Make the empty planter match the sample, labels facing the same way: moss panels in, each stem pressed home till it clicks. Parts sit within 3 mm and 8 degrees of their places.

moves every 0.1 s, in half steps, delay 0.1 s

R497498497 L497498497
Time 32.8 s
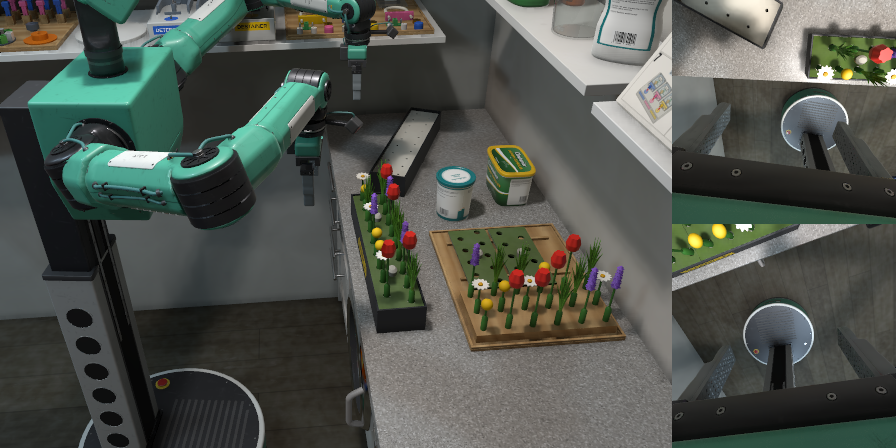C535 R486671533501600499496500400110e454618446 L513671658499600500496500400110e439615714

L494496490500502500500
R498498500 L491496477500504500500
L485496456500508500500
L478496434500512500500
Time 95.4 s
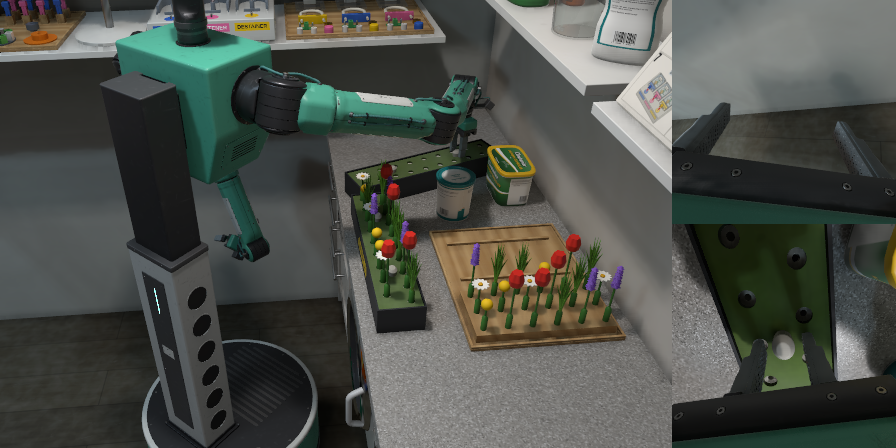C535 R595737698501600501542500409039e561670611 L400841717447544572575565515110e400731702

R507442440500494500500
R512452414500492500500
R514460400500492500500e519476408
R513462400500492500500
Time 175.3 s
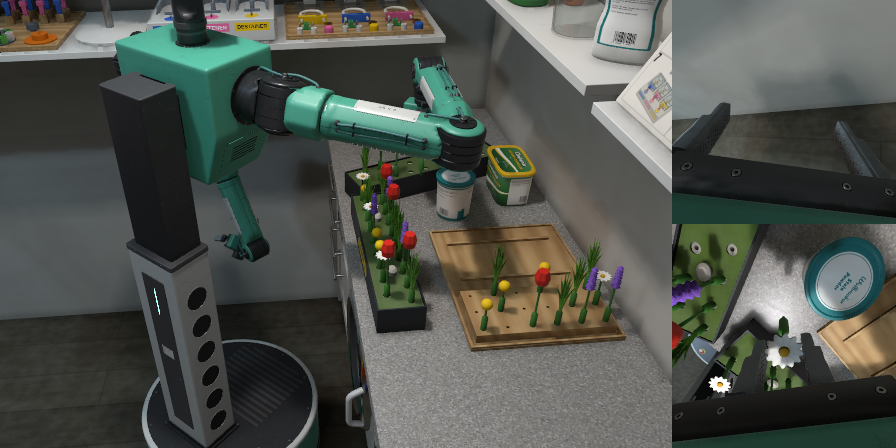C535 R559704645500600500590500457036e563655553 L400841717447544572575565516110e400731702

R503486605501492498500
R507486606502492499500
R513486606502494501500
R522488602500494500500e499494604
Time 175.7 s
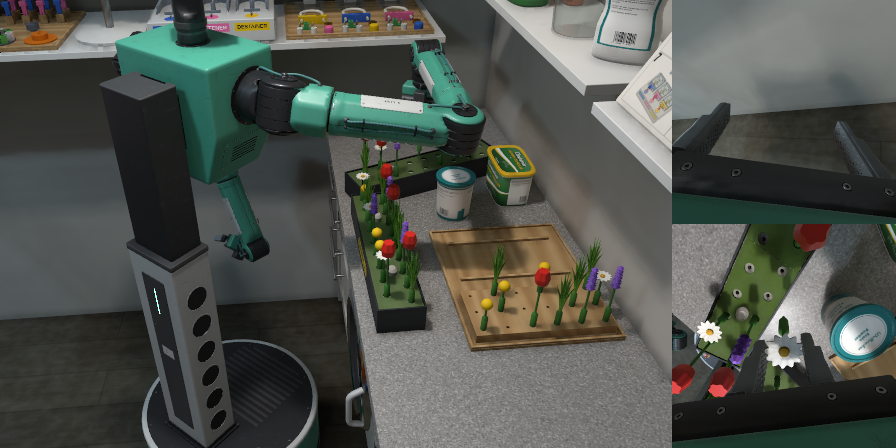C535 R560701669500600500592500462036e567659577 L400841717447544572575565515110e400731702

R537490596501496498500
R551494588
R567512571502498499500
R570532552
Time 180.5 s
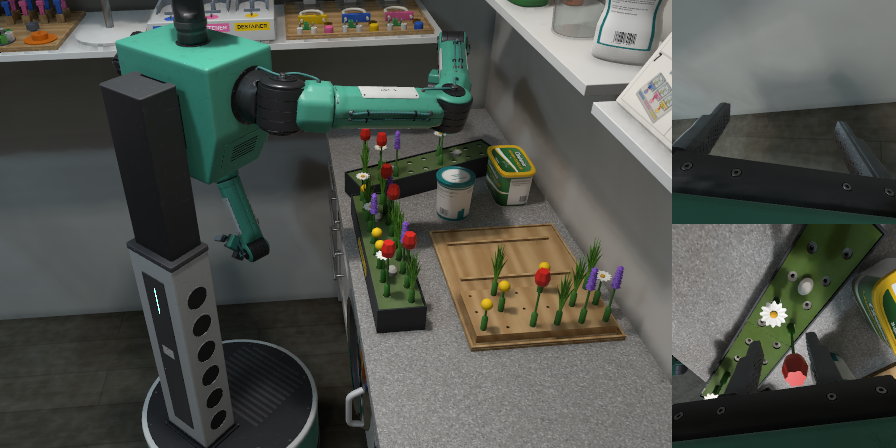C535 R582702693500600501594500466046e565659603 L400841717447544572575565515110e400731702

R523474398500490500500
R524498395498490499500
R524510397498492499500
R521514398499492502500
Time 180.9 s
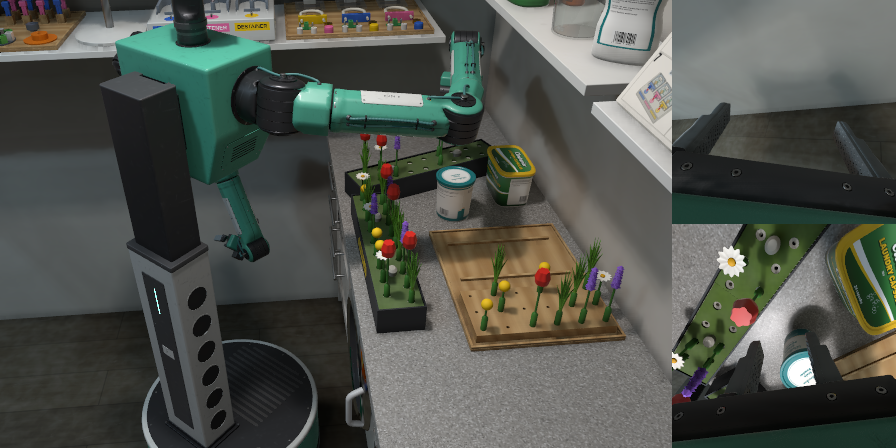C535 R587698673501600500596500472046e568656583 L400840717447544572575565516110e400731702

R522514394499492502500
R522514394500492500500
R523516394500492500500e483486414
R523516394500492500500
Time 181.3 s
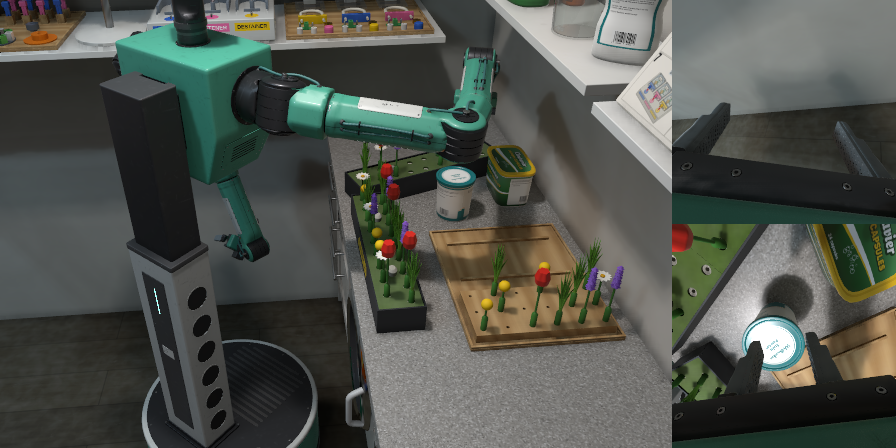C535 R593702647500600500598500479046e565656562 L400841717447544572575565516110e400731702

R524514397500492500500
R524514395498490499500
R522514394498492499500
R522516396500492500500
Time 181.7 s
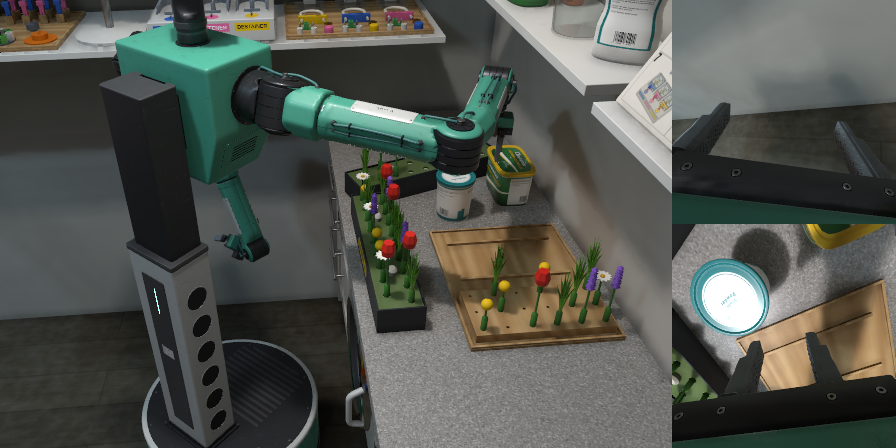C535 R599706624500600500599500486046e560652542 L400841717447544572575565516110e400731702

R522516396500492500491
R522514394500492500500
R522514396500492500500
R524514395500492500500
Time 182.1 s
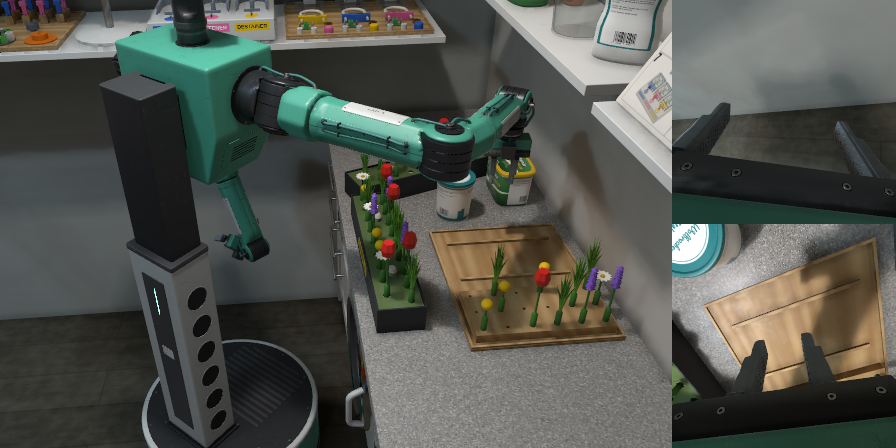C535 R604710603500600500600500491037e552648527 L400841717447544572575565516110e400731702

R524514395500492500500
R522514396498492499500
R522516394498492499500
R524514397500492500500e475488472
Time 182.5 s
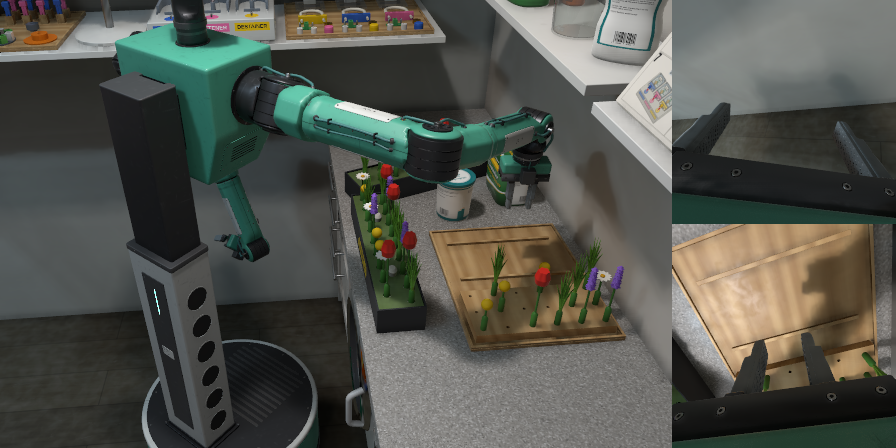C535 R611714577500600500600500498037e544642517 L400841717447544572575565516110e400731702

R524514395500490500500e474494474
R522514396501490498500
R520518404501492498500
R518522416498494499500
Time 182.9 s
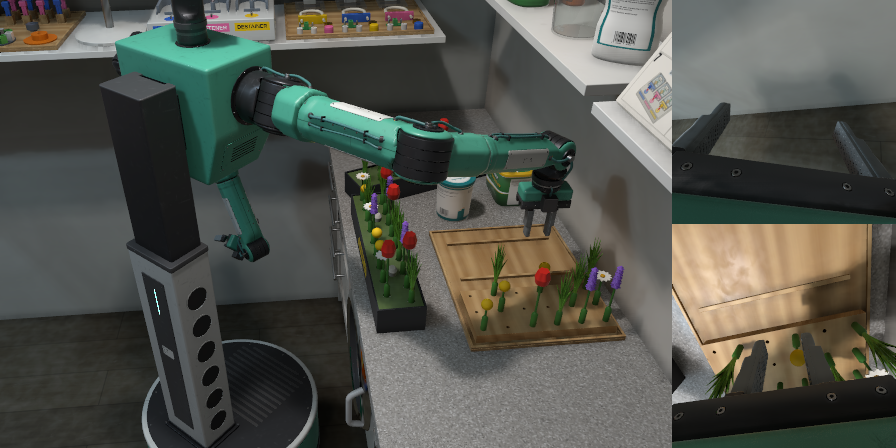C535 R616719554500600501600500505037e538640511 L400841717447544572575565516110e400731702

R512524439498496499500
R505526468
R499520489
hold
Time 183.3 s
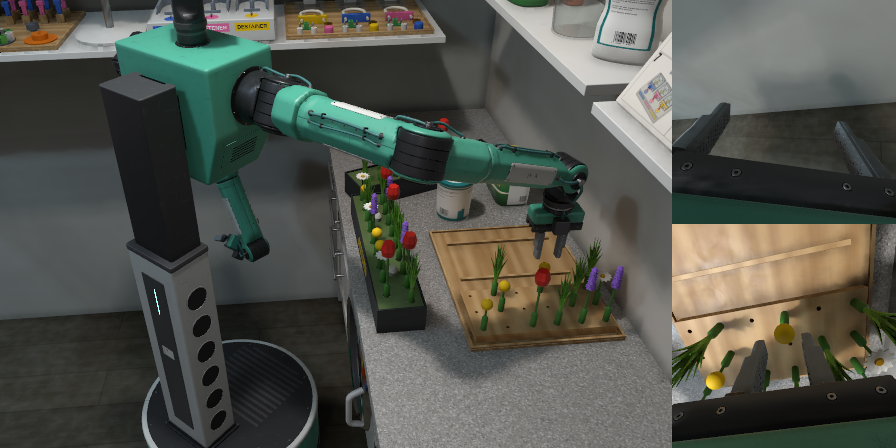C535 R619725543500600500600500508037e537639510 L400841717447544572575565516110e400731702

hold
hold
R498498499
R498504499
R496514499
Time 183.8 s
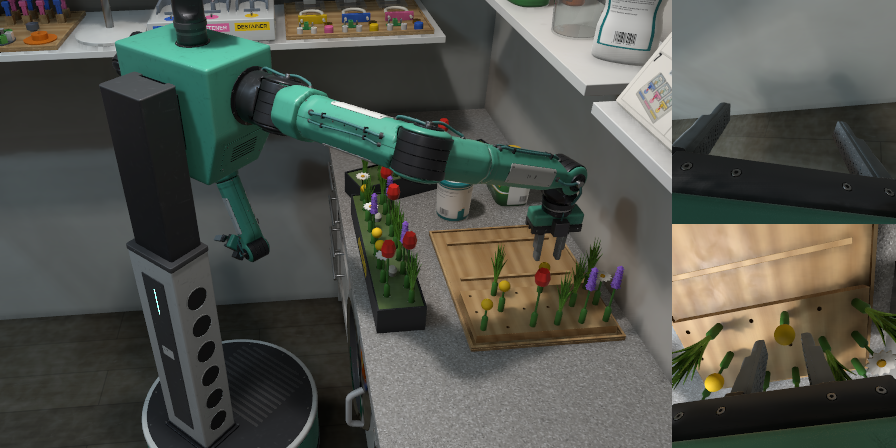C535 R619725543500600500600500508037e537639510 L400841717447544572575565516110e400731702

R496524499
R496534499
R496534499
R496526499
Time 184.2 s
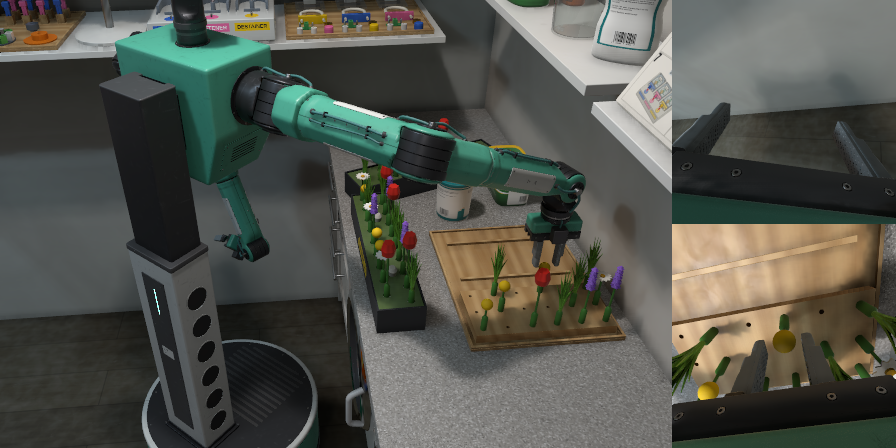C535 R619731543500600500600500508037e539640512 L400841717447544572575565516110e400731702

R498512499
hold
hold
R496498499500500500463
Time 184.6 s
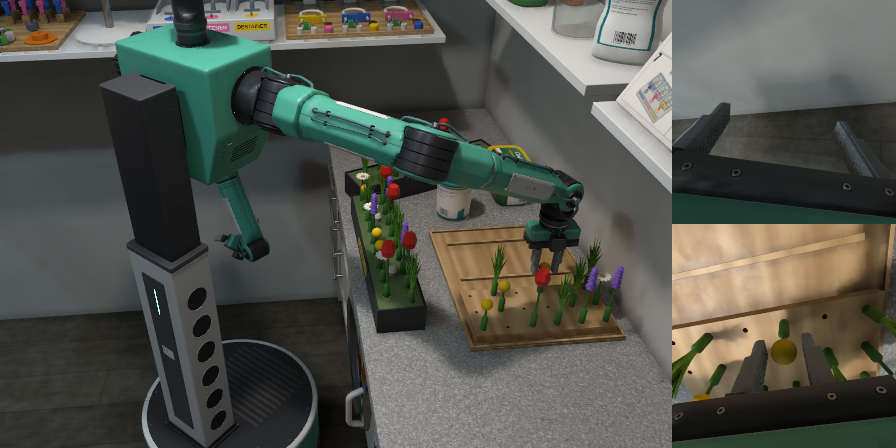C535 R619735543500600500600500508037e540641513 L400841717447544572575565516110e400731702

hold
hold
hold
R496494501
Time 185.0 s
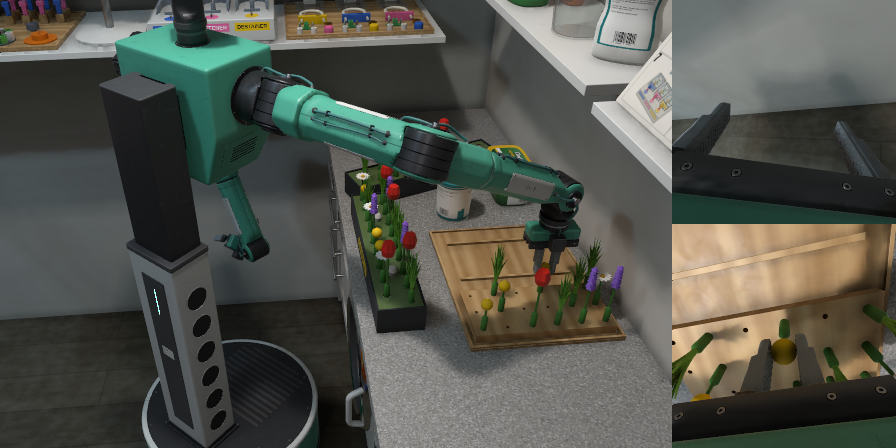C535 R619735543500600500600500508024e540641513 L400841717447544572575565516110e400731702

R496482501
R498466501
R493446510
R485430523500498500500
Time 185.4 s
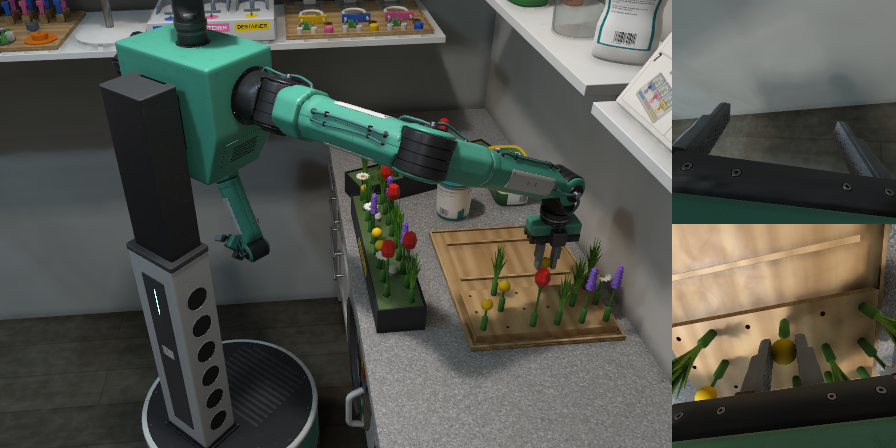C535 R619730543500600500600500508024e539640512 L400841717447544572575565516110e400731702

R472436552500496500500
R460452580500494500500
R454462593500492500500
R452462594502494501500
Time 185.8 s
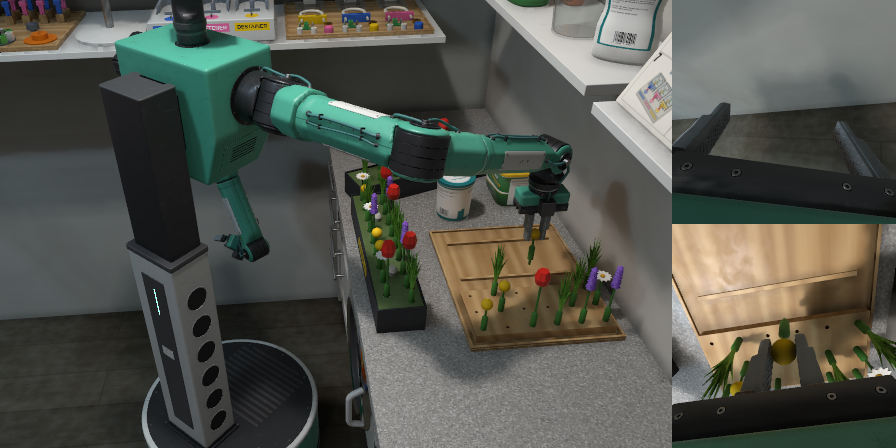C535 R612718557501600500599499511024e536638509 L400841717447544572575565516110e400731702

R452462592501494502500e512514510
R454462593499494502500
R454462595500494500500
R452462594502492501500
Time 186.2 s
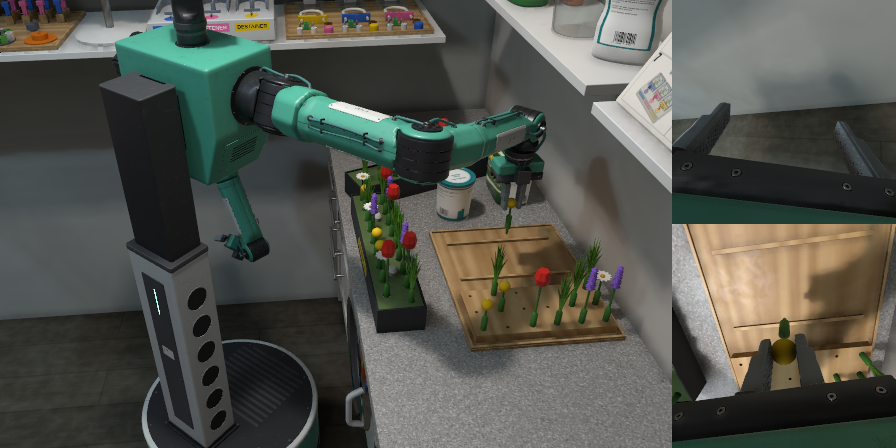C535 R603710578500600499599500516024e538640511 L400841717447544572575565516110e400731702

R452462592502492501500
R452462592500494500500
R452462592500494500500
R454462595500494500500
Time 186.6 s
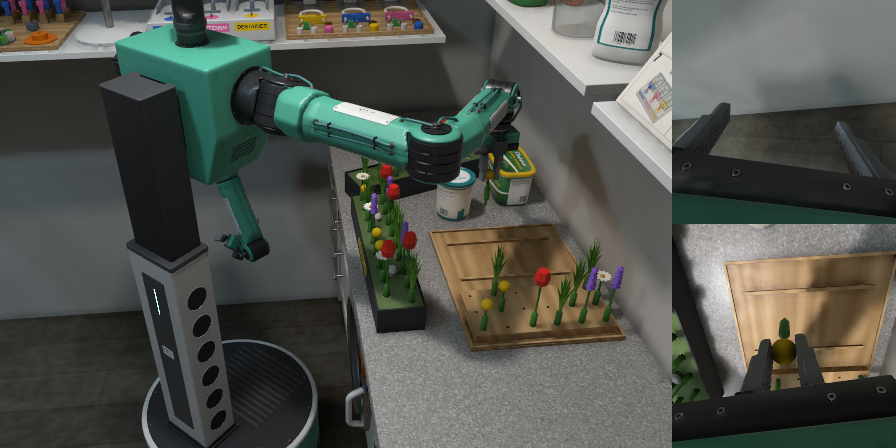C535 R593702598501600500598500521024e544643517 L400841717447544572575565516110e400731702

R454464595502494501500
R451466596502492501500
R451472596500492500500e545520574
R453480597500494500500e543518581
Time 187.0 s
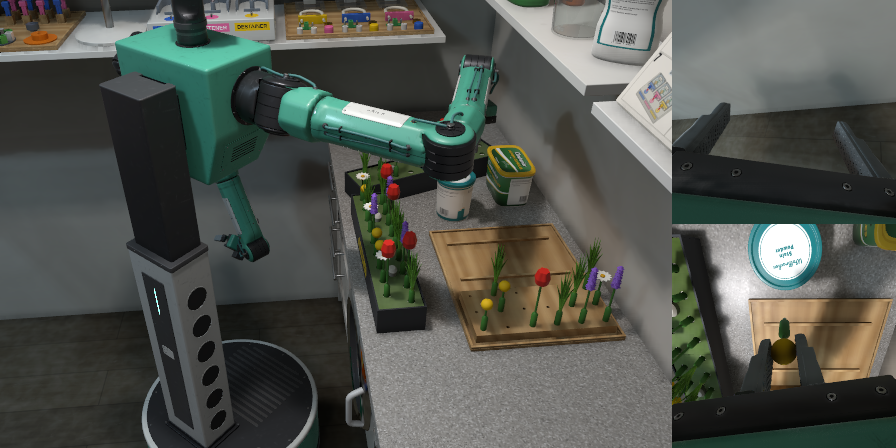C535 R583694620501600500596499527024e553648530 L400841717447544572575565516110e400731702

R454486599500494500500e541518589
R456494600500492500500
R456500602502492501500
R456508602502494501500
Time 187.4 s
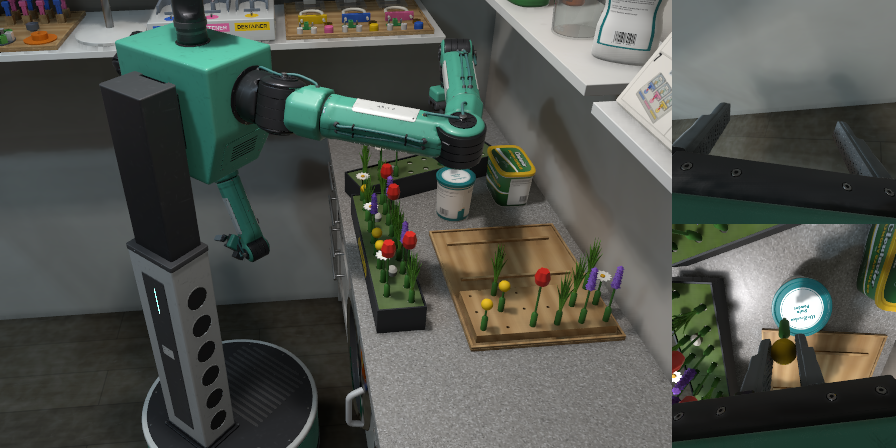C535 R575692639500600500595500531024e562652548 L400841717447544572575565516110e400731702

R457516598500494500500
R459522598500492500500
R461530597500492500500e509518598
R461536597502494499500
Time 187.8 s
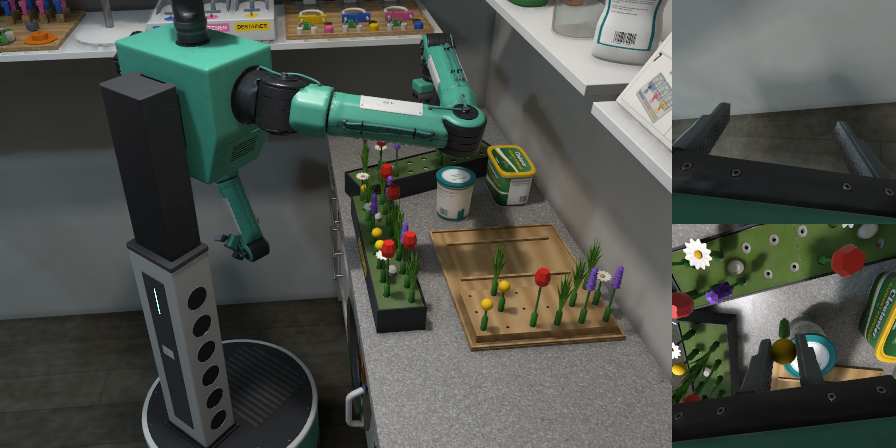C535 R566696661500600500593500536024e567657570 L400841717447544572575565515110e400731702

R462540595502494499500
R467546586500494500500
R475554564500496500500
R483558537502498499500
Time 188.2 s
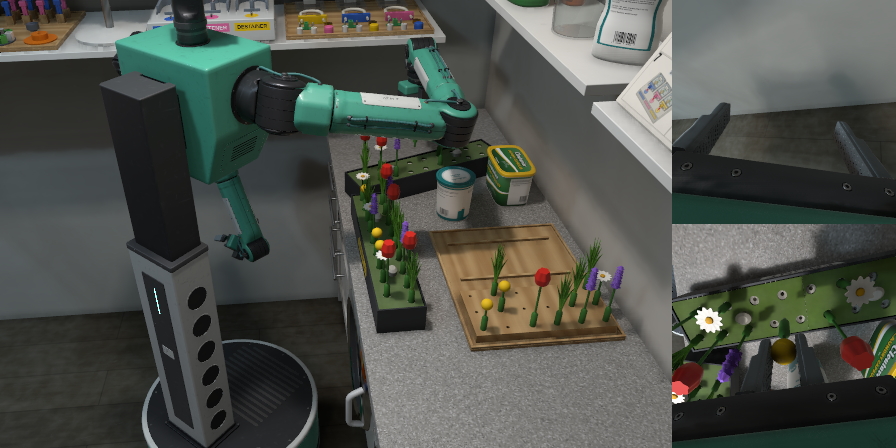C535 R558707685500600499591501541024e566662591 L400841717447545572575565515110e400731702

R490546514
R496528501
R498512499
hold
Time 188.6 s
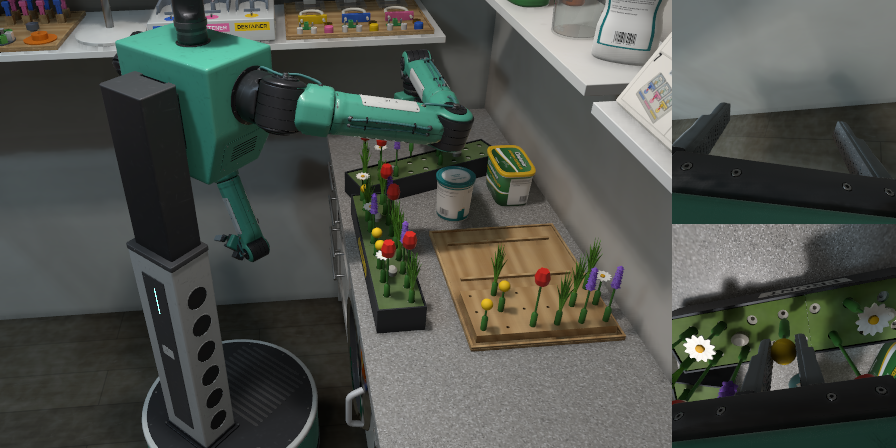C535 R557715688500600500591500541024e565667595 L400841717447544572575565516110e400731702

hold
hold
R497508497
R495520496
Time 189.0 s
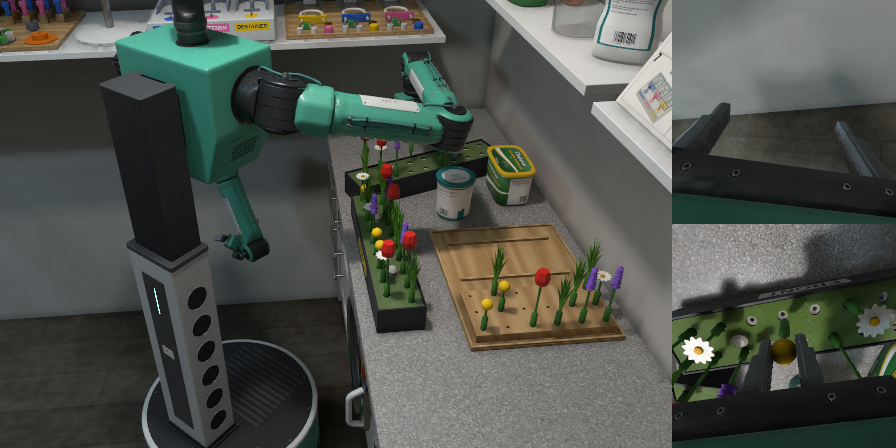C535 R557716688500600500591500541024e565667595 L400841717447544572575565516110e400731702

R495524496
R496520499
R496518499
R496518499e498502506
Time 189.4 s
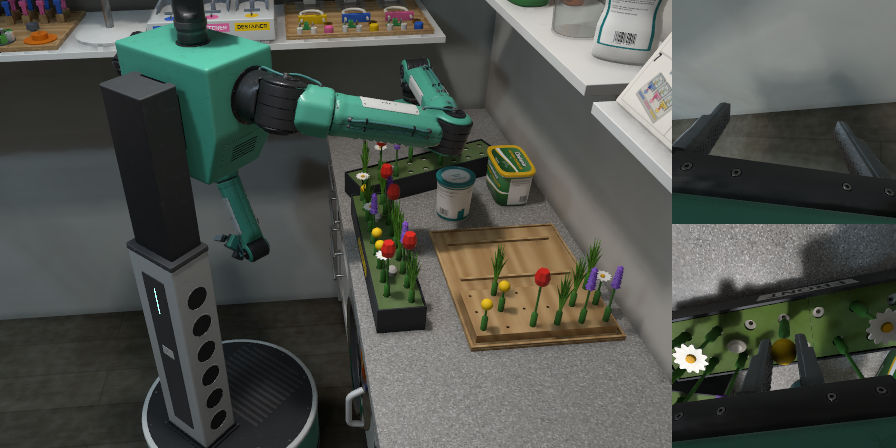C535 R556722688500600500591500541024e564670595 L400841717447544572575565516110e400731702

R498522499
R498524499
R496526499
R496524499
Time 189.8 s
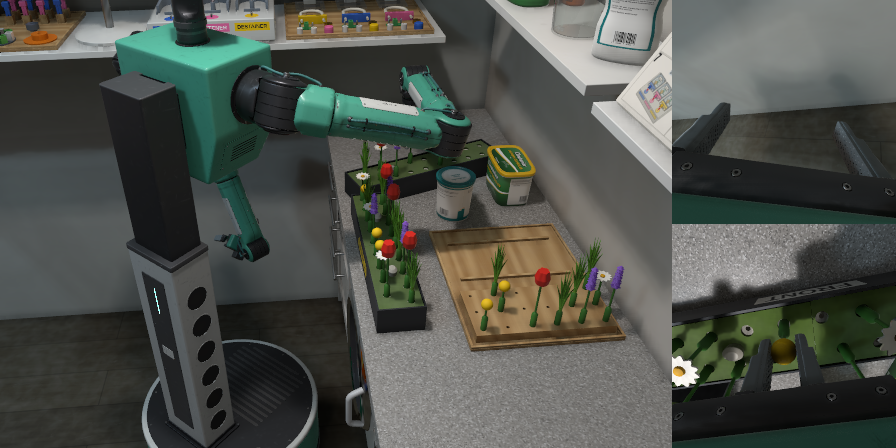C535 R556727688500600501591500541024e564671595 L400841717447544572575565516110e400731702

R499522498
hold
hold
R499514498
R499506498
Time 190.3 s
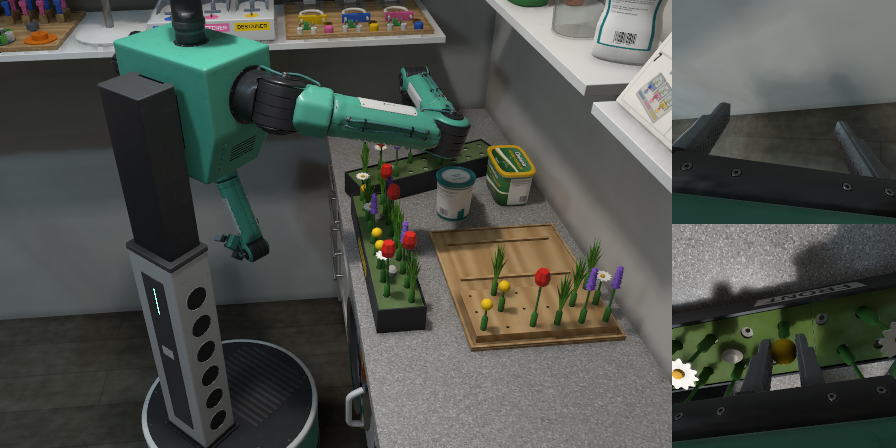C535 R556727688500600501591499541025e564671595 L400841717447544572575564516110e400731702

R499500498
R499494498
R497492497
hold
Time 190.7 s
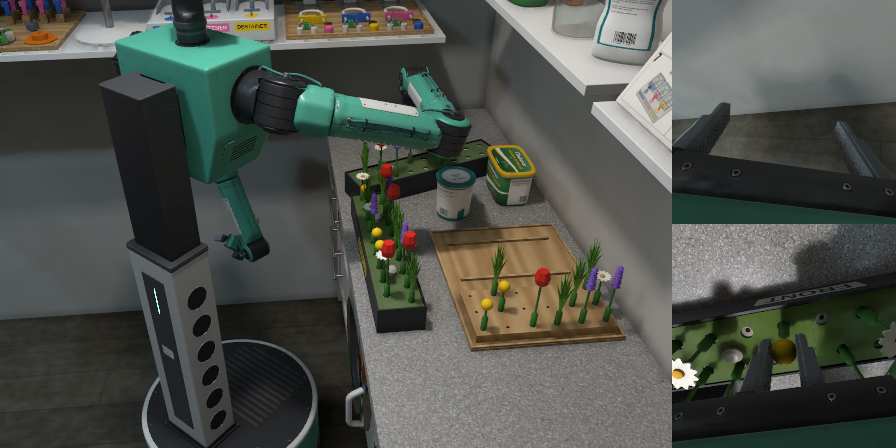C535 R556727688500600501591499541025e564671595 L400841717447545572575565515110e400731702

hold
R499492498498500499510
hold
hold
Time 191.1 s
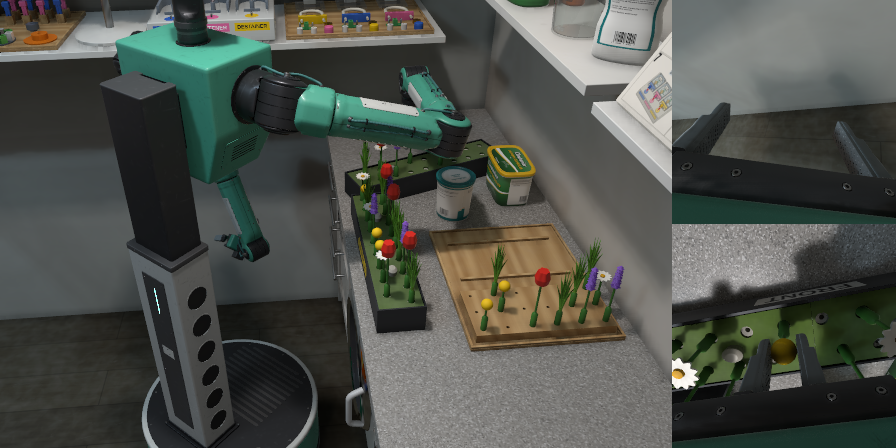C535 R556727688501600501591499541026e564671595 L400841717447544572575565515110e400731702

hold
R496492501
R496478501
R497460495
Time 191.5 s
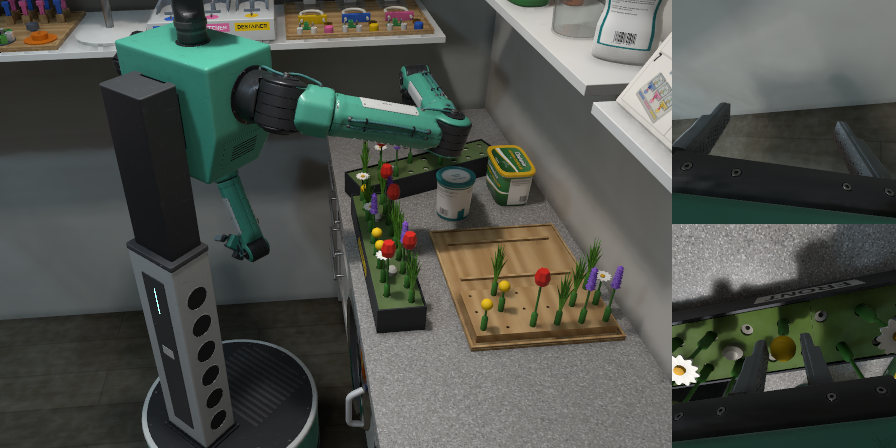C535 R556726688501600500591500541035e564671595 L400841717447544572575565516110e400731702

R500440487
R506442464501498502500
R514464429503498503500
R520484404506498502500
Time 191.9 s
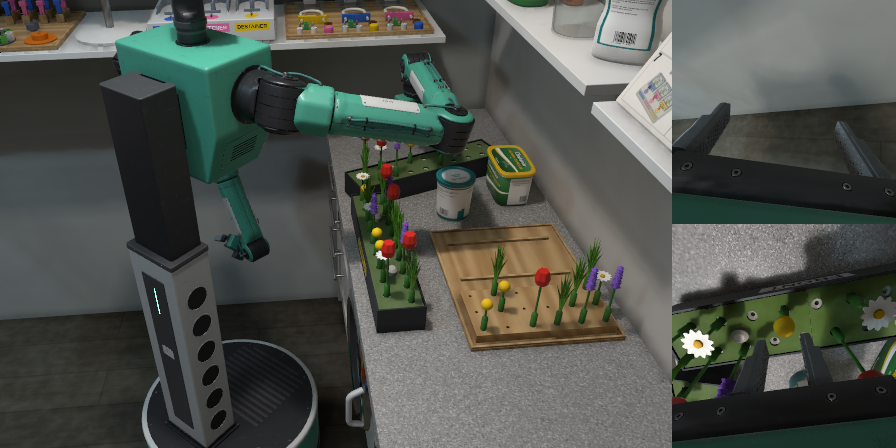C535 R557715684500600500591500542035e565667591 L400841717447545572575565515110e400731702

R522492394506496502500e501478388
R522494396503496503500
R518492401503496503500
R518494401503496503500
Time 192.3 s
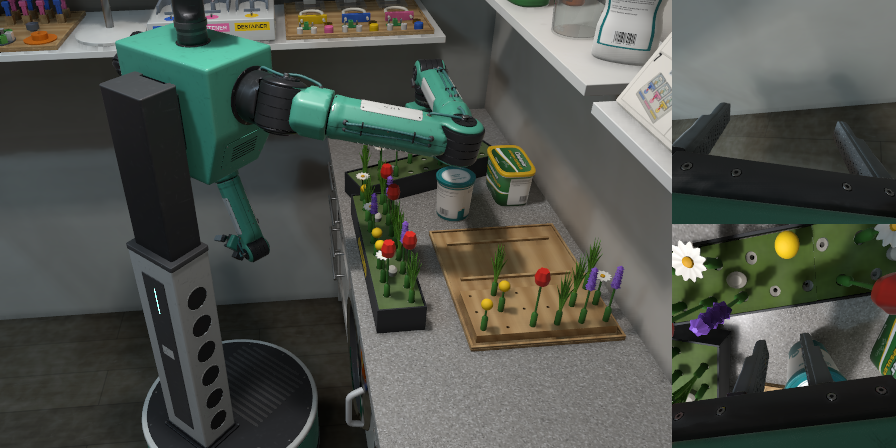C535 R562713662498600504590500544035e566662567 L400840717447544572575565516110e400731702

R519494399503498503500
R521494398503498503500
R519494397503496503500
R522492396504496501500
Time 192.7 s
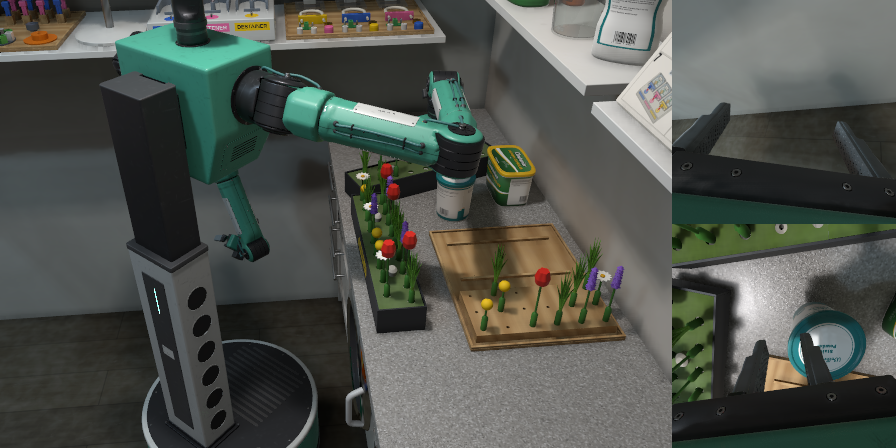C535 R567712640496600507589500546035e560656543 L400841717447544572575565516110e400731702

R519492397504498501500
R519494399503498503500
R519494397503496503500
R521492398503496503503
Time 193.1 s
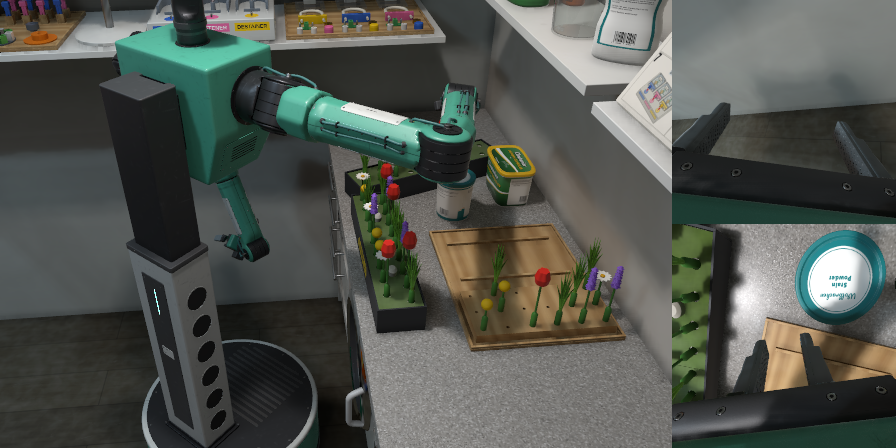C535 R572711617494599511588500548035e549646523 L400841717447544572575565516110e400731702

R519494397503498503500e443460440
R519494399504498501500e444466448
R521492400504496501500e446470455
R519492397503496503500
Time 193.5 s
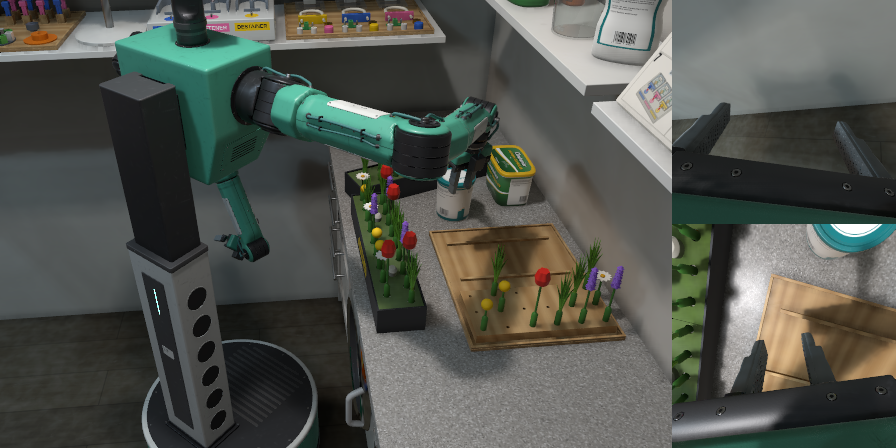C535 R577711594492599514586500550038e535636509 L400841717447544572575565516110e400731702

R519494397503498503500
R519494397503498503500
R519494399503496503500
R521492398504496501500
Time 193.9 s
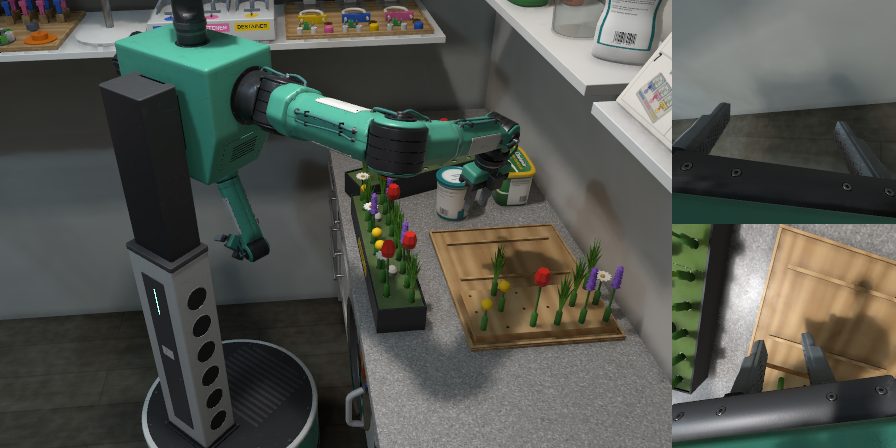C535 R582710571490598516585500553038e524630500 L400841717447544572575565516110e400731702

R519492399504498501500e466498480
R519494399503498503500
R521496398503496503500
R520512404503496503500
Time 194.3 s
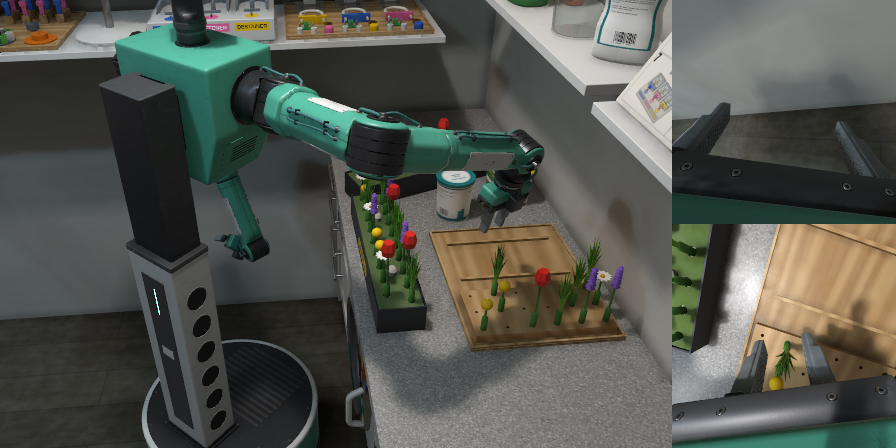C535 R587709549487597520584500555038e516628496 L400841717447544572575565516110e400731702

R516536411504498501500
R511552434502498501500
R505560460
R501554484
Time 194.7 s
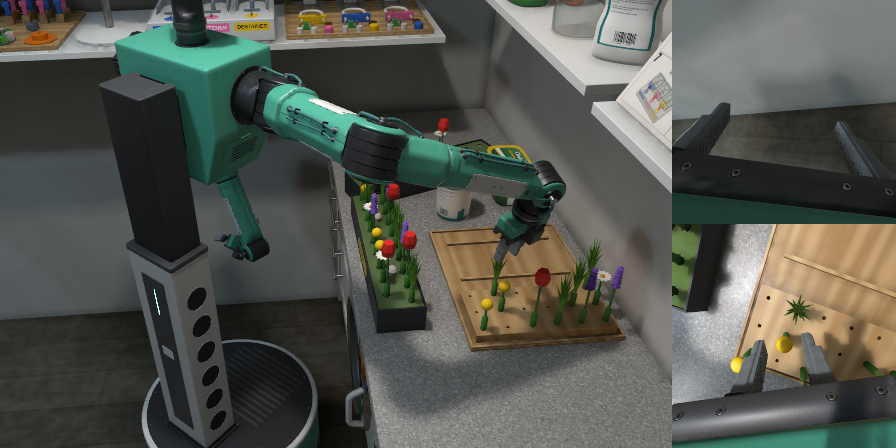C535 R591716530485596522582500557038e516630495 L400841717447544572575565516110e400731702

R498536493
R497516497
R496504499
hold
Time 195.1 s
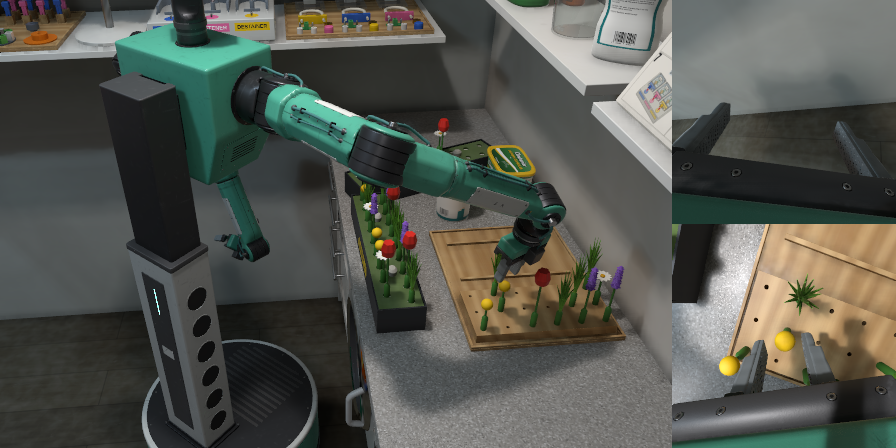C535 R592725527485596522582500557038e518632496 L400841717447544572575565515110e400731702

hold
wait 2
R498498501
hold
hold
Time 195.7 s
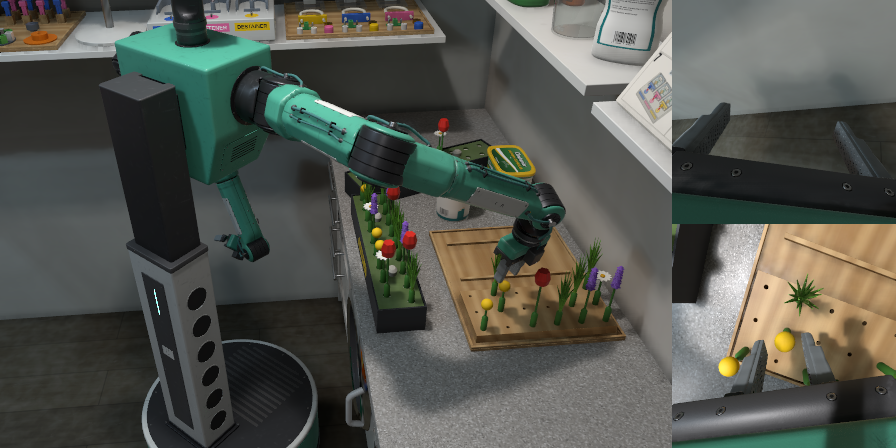C535 R592725527485597522582500557038e518632496 L400841717447544572575565516110e400731702

hold
R496508501
R496520501
R498530499
R496536499
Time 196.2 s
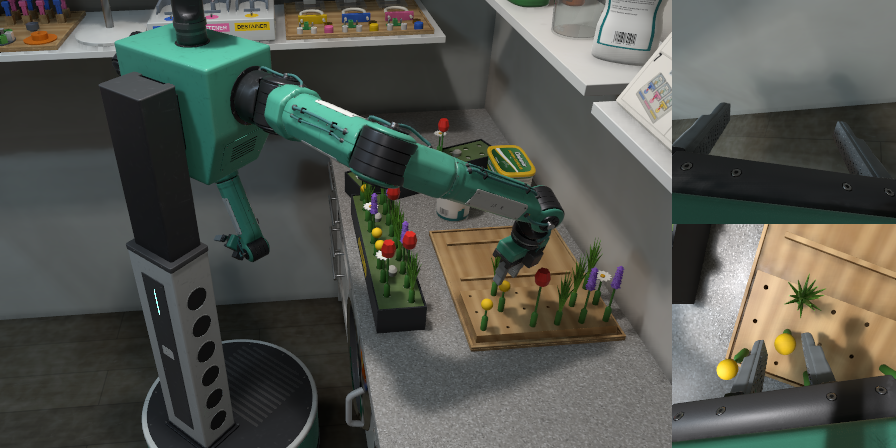C535 R592728528485597522582500557038e519633497 L400841717447544572575565516110e400731702

R496530499
R496518499
R496506499
hold
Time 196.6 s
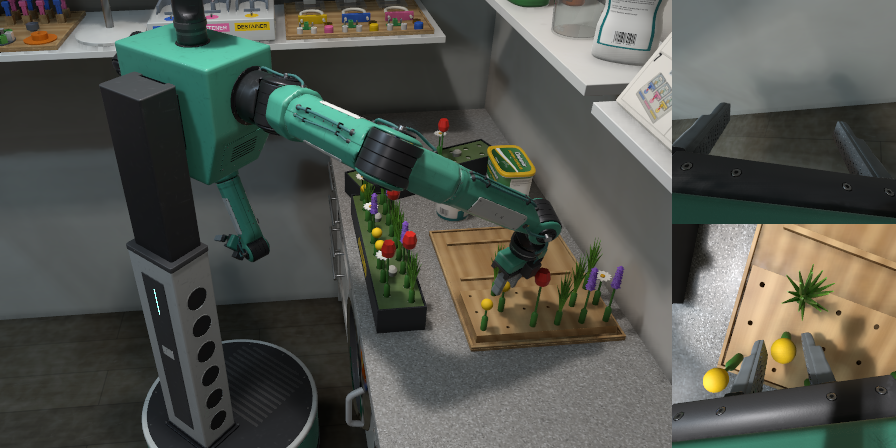C535 R592735527485596522582500557038e521634498 L400841717447544572575565515110e400731702

hold
R496498501500500500463
hold
R498498499
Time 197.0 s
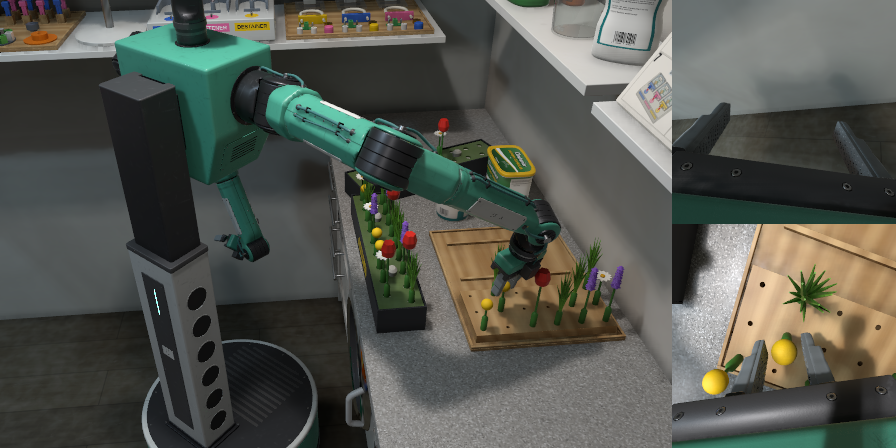C535 R592735528485596522582500557027e522635498 L400841717447544572575565516110e400731702

hold
R498490499
R498476499
R496454501
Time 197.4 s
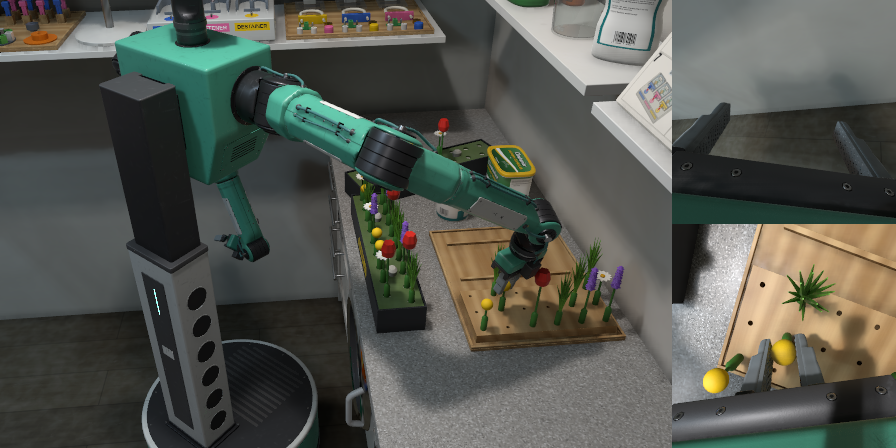C535 R592734527485596522582500557024e521634498 L400841717447544572575565516110e400731702

R495432503
R490414507
R482402513502500501500
R465408527
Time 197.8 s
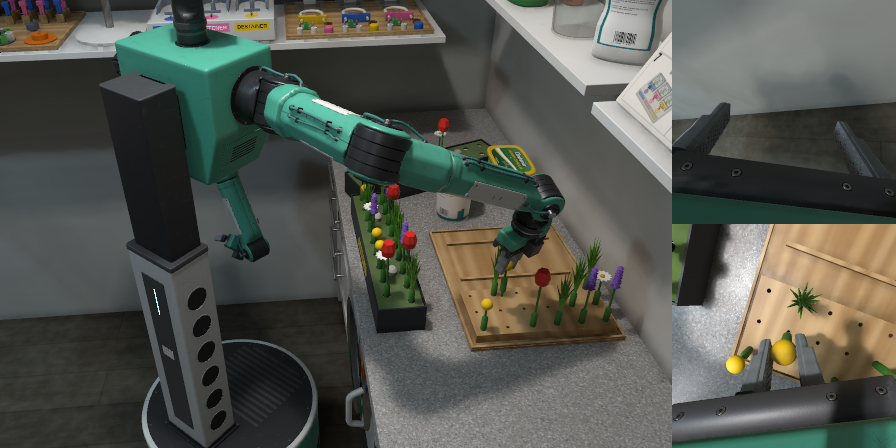C535 R591718529485597521582500557024e516630496 L400841717447544572575565516110e400731702

R443426544
R433450560
R429476571e470490489
R440490585500502500500
